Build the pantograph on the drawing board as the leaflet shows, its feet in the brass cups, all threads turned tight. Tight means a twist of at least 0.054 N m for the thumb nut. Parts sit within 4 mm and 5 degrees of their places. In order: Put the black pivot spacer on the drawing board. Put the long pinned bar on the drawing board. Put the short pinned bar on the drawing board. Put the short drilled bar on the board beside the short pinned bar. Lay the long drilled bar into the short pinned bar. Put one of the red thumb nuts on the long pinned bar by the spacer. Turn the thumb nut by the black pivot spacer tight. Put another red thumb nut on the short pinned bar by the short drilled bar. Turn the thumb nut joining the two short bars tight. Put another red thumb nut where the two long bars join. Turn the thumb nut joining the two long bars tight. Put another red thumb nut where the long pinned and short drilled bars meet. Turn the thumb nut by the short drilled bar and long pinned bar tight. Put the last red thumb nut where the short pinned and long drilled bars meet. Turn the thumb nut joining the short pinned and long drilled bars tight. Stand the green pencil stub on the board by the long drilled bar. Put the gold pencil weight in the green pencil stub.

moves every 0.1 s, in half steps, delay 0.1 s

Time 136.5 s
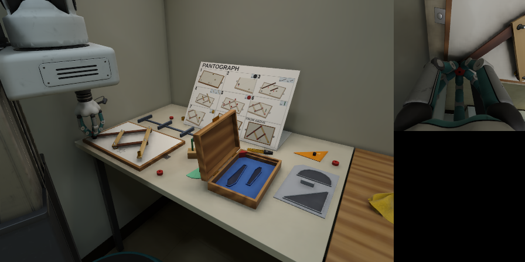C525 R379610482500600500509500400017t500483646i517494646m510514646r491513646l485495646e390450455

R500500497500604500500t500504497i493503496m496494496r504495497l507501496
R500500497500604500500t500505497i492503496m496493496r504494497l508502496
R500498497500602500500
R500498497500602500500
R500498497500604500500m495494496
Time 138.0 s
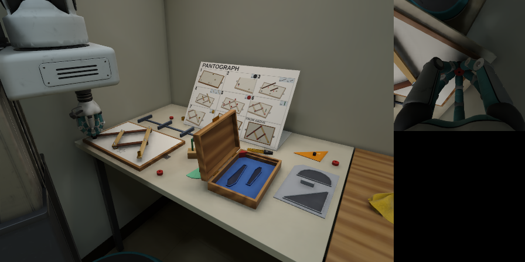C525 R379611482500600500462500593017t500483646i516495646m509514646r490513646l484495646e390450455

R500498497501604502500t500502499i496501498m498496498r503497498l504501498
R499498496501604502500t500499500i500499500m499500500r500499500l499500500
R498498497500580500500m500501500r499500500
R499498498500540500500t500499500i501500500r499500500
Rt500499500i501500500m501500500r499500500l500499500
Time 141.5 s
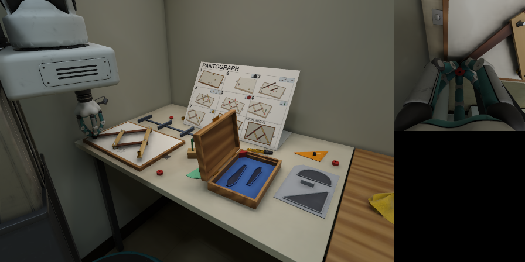C525 R379611482500600500503500400017t500483646i517495646m510514646r491513647l485496647e390450455

R500500497500602500500
R500500497500602500500
R500500497500604500500
R502500496500604500500
R502498496500604500500
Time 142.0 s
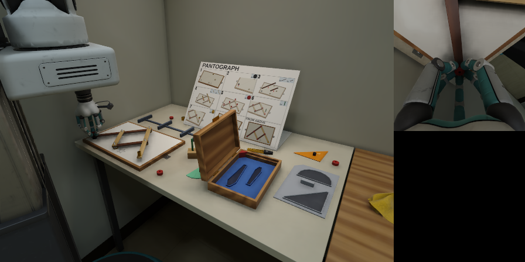C525 R379611482500600500420500440017t500483646i517495646m510513646r491513647l485495647e390450456

R500498497500604500500
R500500497500604500500
R500500497500602500500
R499498496500602500500
R499498496500604500500
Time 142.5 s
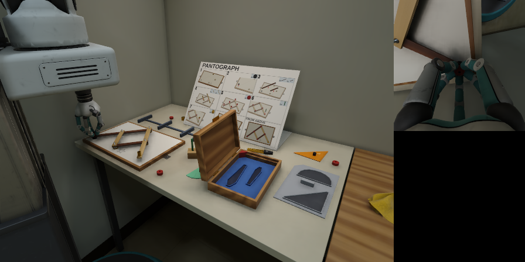C525 R379611482500600500405500531017t500483646i517495646m510513646r491513647l485495647e390450456

R499500496500604500500
R499500496501602502500
R499498496501602502500
R499498496498604501500
R499498496498604501500
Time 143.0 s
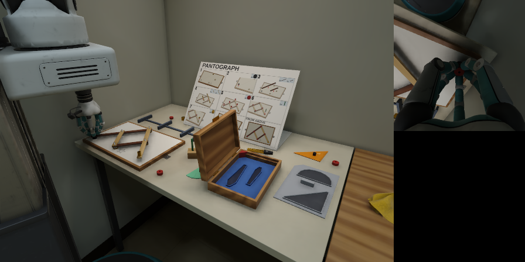C525 R379611482500600500471500596017t500483646i516495646m510514646r490513647l484496647e390450456

R498498497500604500500t500503498i496501498m498497498r503496497l505501497
R498498497500604500500t500499500i500499500m500499500r500499500l500499500
R499498498500580500500m501500500r499500500
R499498498500538500500t500499500i501499500m501500500l500499500
R499500498500510500500t500499500i501500500m501501500r500500499l499499500
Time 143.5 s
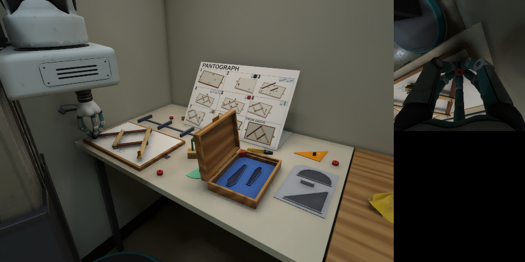C525 R379611482500600500551500586020t500482646i517495646m511515647r489514648l483495647e390450456

Rt500498500i502500500r500501500
Rt500497500i503499500m502502499r498502499l497499499
R500498497501484502500i502499500
R500496497501444502500m501501500r498502499l498499500
R502496499500410500500r499501500
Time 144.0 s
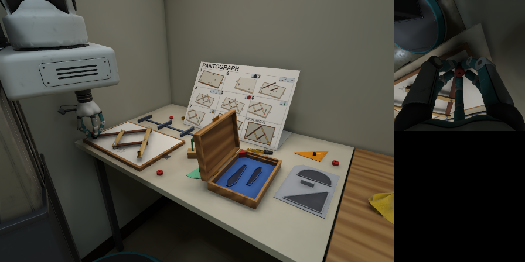C525 R379611481500600500544500590025t500479646i520494646m512517646r488516646l480494646e390450456

R502498499500398500500r499501500l499499500
R500498500500398500500i501500500m500501500
R502498499500398500500r500501500
R500498497500396500500
R500498497500396500500i500499500
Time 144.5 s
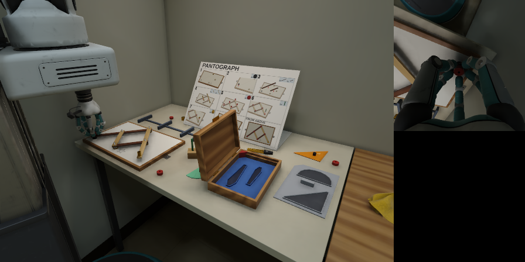C525 R379611482500600500454500589027t500479646i521494646m512518646r487518646l479493647e390450456

R500498500500396500500
R502498499500396500500
R502500499500396500500
R502500499501398502500t500499500
R500498497501398502500
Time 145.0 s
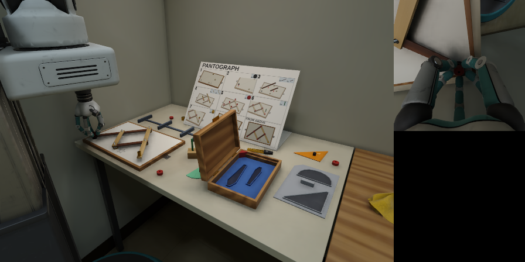C525 R379611482500600500401500512027t500479646i521493646m512518646r487518646l479493647e390450456

R500498497502396499500
R500498497502396499500
R502498499500396500500
R502498499500398500500
R500498500500398500500
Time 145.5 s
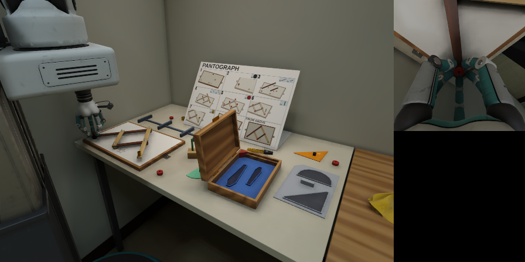C525 R379611482500600500433500425028t500478646i521493646m512518646r487518646l479493647e390450455

R500498497500396500500t500502500i498501500m499499500r501498500l503501500
R502500499500396500500t500504500i496502500m498497500r503496500l505501500
R502500499500412500500t500504500i496502500
R502498499500452500500t500504500i496502500m498497500r503496500l505502500
Rt500504500i499500500m498496500r503496500
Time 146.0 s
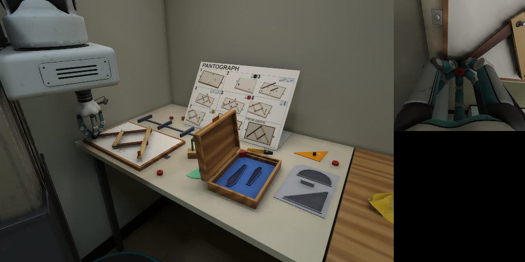C525 R379611482500600500514500401021t500481646i518495647m511515646r489515647l483494647e390450456

Rt500499500i500499500m498496500r500499500l500501500
Rt500502499i495501498m499498499r502497498l505502498
R500500497501516502500t500506497i490503495m496495496r505493495l509503495
R499500498501556502500t500508497i489503495m495494495r506492495l511504494
R502500499500592500500l510503494
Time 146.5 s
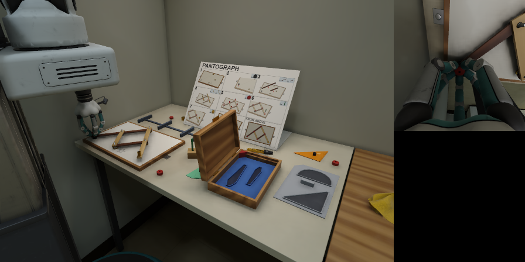C525 R379611482500600500506500400018t500483646i517495647m510514646r491513646l485495647e390450456

R500500497500604500500t500506497i490504495m495494496
R500500497500606500500
R500500497500606500500l509502495
R500500497500606500500
R500500497500606500500
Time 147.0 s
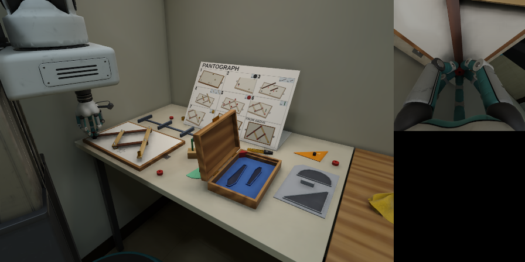C525 R379611482500600501421500438017t500483646i516495647m510514646r491513646l485495647e390450456

R500500497498606501500
R500500497498606501500
R500500497500606500500
R500500497500606500500
R500500497500606500500
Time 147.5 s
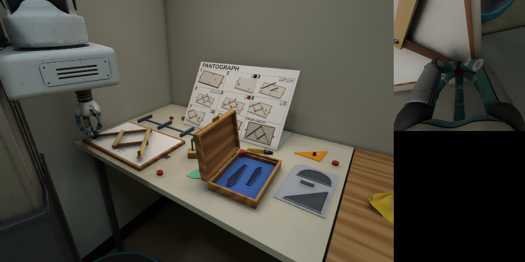C525 R379611482500600500405500531017t500483646i516495647m510514646r490513646l485494647e390450456

R500500497500606500500
R499498496500606500500
R499498496500606500500
R500500497500606500500t500503498i495502497m497496498r504496497l506501497
R499500498500606500500t500501500i499500500m500499500r501499500l501500500
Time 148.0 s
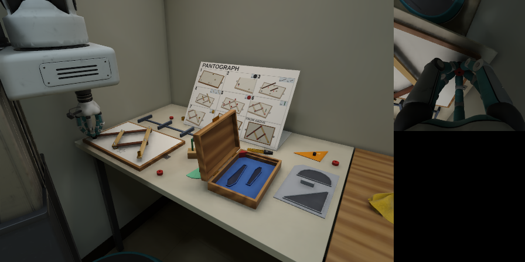C525 R379611482500600500474500597017t500483646i516496647m509514646r490513647l484495647e390450456

R499498498501590502500t500499500i501500500m501500500r500500499l500499500
R500500497501550502500t500499500i501499500m501500500r500500499l499500500
R500500497t500499500m501501500
Rt500498500i501500500r499500500l499499500
Rt500496500i503499500m502503499r498502500l497498499
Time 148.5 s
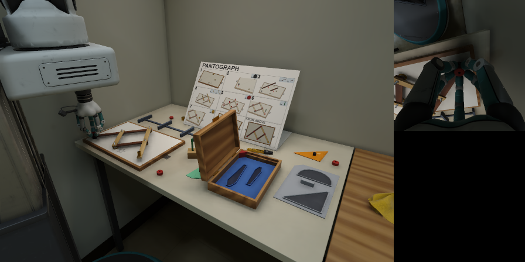C525 R379611482500600500525500597021t500482646i517495647m511515647r489515647l482495647e390450456

R500498497500492500500t500497500r498502500
R500498500500462500500m501501500l498499500
R500496500500430500500i502499500l498500500
R502498499500418500500
R502498499500416500500t500502500i498501500r501498500l502501500
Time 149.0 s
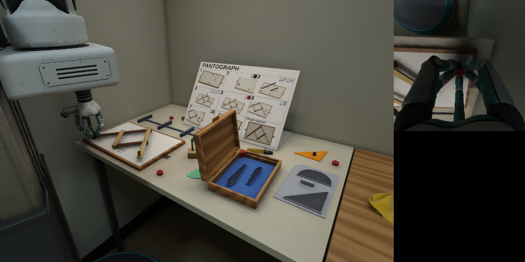C525 R379611482500600500490500600027t500478647i521494647m512517646r487517647l480493646e390450456

R502498499500416500500t500505500i495501500m498497500r503496500l504502500
R502498499500422500500
R500498497500452500500t500505500i495502500m498497500r503496500l505502500
Rt500500499i496501500m498496501r501500500l505501500
Rt500501499i498501499m500499500r502498499l502500499
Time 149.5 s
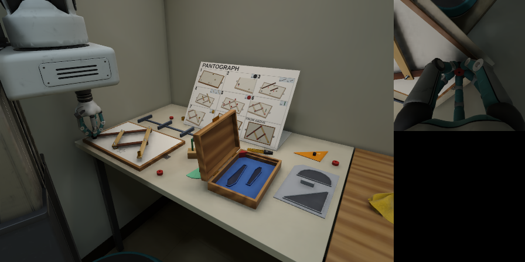C525 R379611482500600500436500577020t500483647i516495647m511515647r488514648l483494647e390450456

Rt500505498i494502497m497496497r506494496l506502496
R500500500500504500500t500508496i490503494m495493494r508490493l510504493
R500500500500518500500t500506497i493502495m496495496r507493495l508504495
R499500498500536500500t500506497i492502495r507492495l508504496
R500500497500554500500t500505498i493502497r505493496l507503497
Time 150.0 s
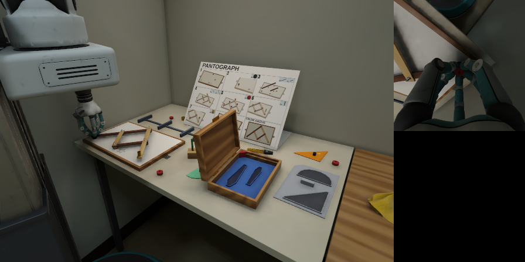C525 R379611482500600500443500582017t500484646i515495646m510513646r490514647l484495646e390450456

R500500497500566500500t500506497i492503496m495496497r505492495l508502496
R499500498500570500500i491504495m494495496r506491494l510502495
R499500498500570500500t500507497i490505495m492494496r506489494
R499500498501570502500l511501495
R500500497501572502500i491505494
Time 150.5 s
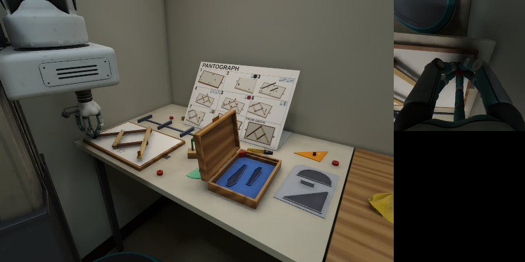C525 R379611482500600500500500600017t500484646i514494646m511513646r491514647l484496646e390450456

R502500499500572500500i492507495m491496496r504488494l512499495
R502500499500564500500i493509495m490497495r502487494l512497494
R500500497500538500500t500507496i493510495r500486494l513494494
R500500497500514500500i494511495m488499496r498485494l513493494
Ri495512495m488500496r498484494l513492494
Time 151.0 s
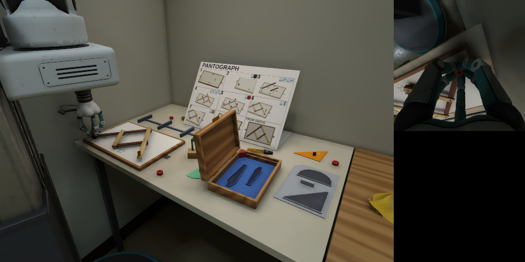C525 R379611482500600500547500588017t500484646i513492646m512510645r494516646l483499646e390450456

hold
Rt500505497i496507497m492499497r500490496l509496496
Rt500501499i499502499m498500499r500497499l503500499
Rt500499500i500499500m500501500r499500500l500501500
Ri501500500m500501500r499500500l499501500
R502500499500502500500t500499500i501500500r498500500l499500500
Rt500499500i501500500m500501500r498500500l499499500
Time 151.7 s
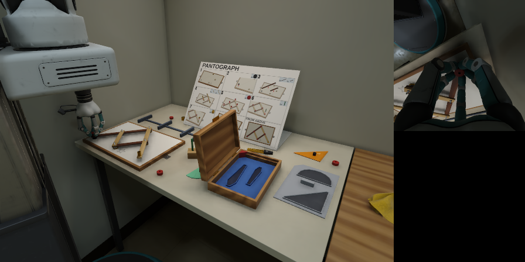C525 R379611482500600500548500588020t500483646i514491646m514511645r494518647l482498646e390450456

Rt500497500i504500500m501503500r497502500l497499500
Rt500495500i508500500m502507500r494503500l496497500
Rt500495500i507501500m501508500r495501499l497496500
Rm500505501r496500500
Ri502501500m499502501
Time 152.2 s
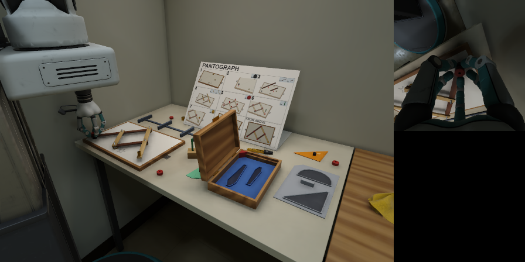C525 R379611482500600500548500588030t500477646i521491646m515518645r488520646l478495646e390450456

R502494499t500498501i502501501m499501501r498500501l499498501
R502482499t500499500r498500500
R506468495500498500500t500499500l499499500
R523456491500492500500
R543454483500484500500
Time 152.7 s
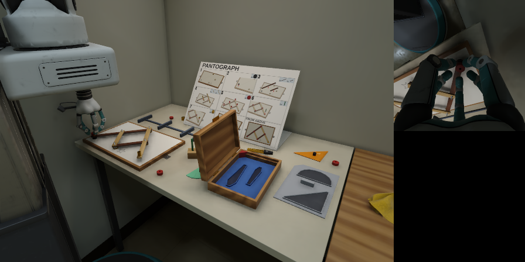C525 R380607481500600500547500588033t500476646i523492647m514520647r486520646l477493647e390447454

R571470472500472500500
R595488460500460500500
R607498450500450500500
R611500445500440500500
R608498440500434500500
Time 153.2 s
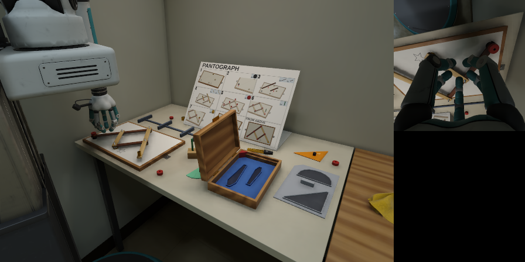C525 R402602472500600500514500599033t500476646i523492647m514520647r486520646l477492646e404439454

R601498435500432500500
R592500437500434500500
R585498440500438500500
R582496437500440497500
R580498430500438497500
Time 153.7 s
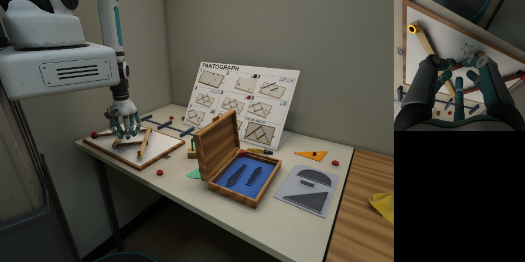C525 R428602455499600500456499590033t500476646i523492647m514520647r486520646l477492646e427437455

R578500427499438498500
R574500422499440498500
R570498420500440497500
R568500417500444497500
R567502413499448498500
